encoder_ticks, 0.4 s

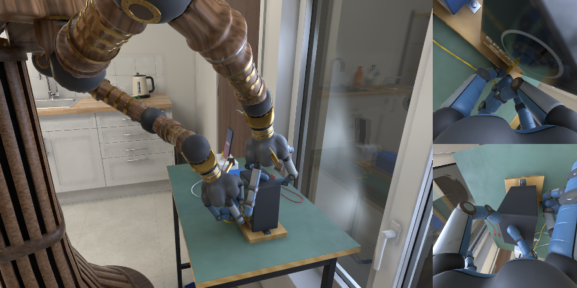R joints 93 109 -114 127 79 -42 -69, 521 -526 981, 34 4 -94, -26 96 -6, 25, tips 0 -23 163, 146 0 158, 0 22 163, -146 0 157. L joints -35 57 -73 75 26 -90 -100, 434 -474 859, 44 -18 -88, 82 -32 48, 0, tips 0 -33 117, 11 0 179, 0 5 154, -9 0 179. Torso joints 350. Base. Camera -67 -1021 1369, 57 75 -33, 80 -60 0
3109,3287,746,3496,2952,1575,1268,25,0,-23,163,146,0,158,0,22,163,-146,0,157,1651,2699,1212,2902,2343,1018,915,0,0,-33,117,11,0,179,0,5,154,-9,0,179,350,0,0,2048

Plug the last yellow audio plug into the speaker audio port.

3106,3283,740,3498,2932,1574,1284,44,0,-23,163,145,0,159,4,40,174,-146,0,157,1652,2696,1210,2908,2337,1016,920,0,0,-34,121,-4,6,170,-1,16,146,5,6,171,350,0,0,2048
